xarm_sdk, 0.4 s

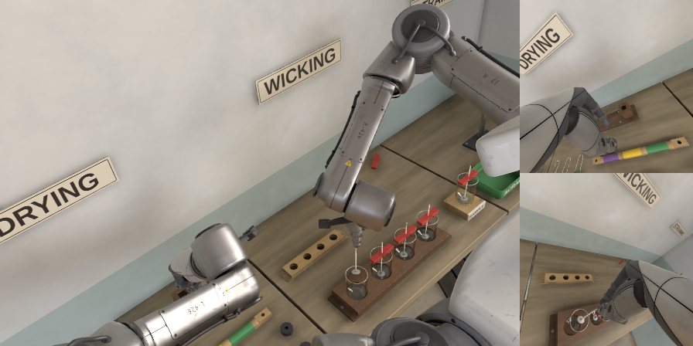R 445 -46 224, 0 0 -100, 76 -66 0, 0, tips 17 40 135, 18 55 135, 7 47 77, -11 43 69. L 553 291 251, 0 0 -100, -97 -26 0, 14, tips 15 -29 134, 16 -71 136, 7 -47 80, -11 -44 71. Base. Camera -53 475 1040, 66 -40 -64, -61 -78 -14
right.set_servo_cartesian([444.8, -46.2, 224.3, -179.9, 0.0, 49.0])
right.set_gripper_position(0)
right.move_thumb(16.7, 39.9, 134.8)
right.move_index(18.1, 54.6, 135.3)
right.move_middle(6.8, 46.7, 77.1)
right.move_ring(-10.8, 43.4, 68.7)
left.set_servo_cartesian([552.6, 291.4, 250.8, 179.9, -0.3, -74.8])
left.set_gripper_position(112)
left.move_thumb(15.0, -29.3, 134.4)
left.move_index(16.4, -71.0, 135.5)
left.move_middle(7.0, -47.3, 80.1)
left.move_ring(-10.8, -43.5, 71.1)
base.move(0.0, 0.0, 0.0)

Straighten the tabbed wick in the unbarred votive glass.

right.set_servo_cartesian([444.4, -47.4, 169.4, -180.9, 0.0, 49.0])
right.move_thumb(17.0, 42.8, 133.7)
right.move_index(18.2, 54.1, 135.4)
right.move_middle(6.7, 46.7, 77.5)
right.move_ring(-10.8, 43.5, 68.6)
left.set_servo_cartesian([552.6, 291.4, 250.8, 179.9, -0.2, -74.8])
left.set_gripper_position(113)
left.move_thumb(14.5, -29.0, 134.4)
left.move_index(16.6, -70.4, 135.4)
left.move_middle(6.9, -47.1, 79.2)
left.move_ring(-10.8, -43.9, 71.4)
base.move(-0.1, 0.1, 0.0)
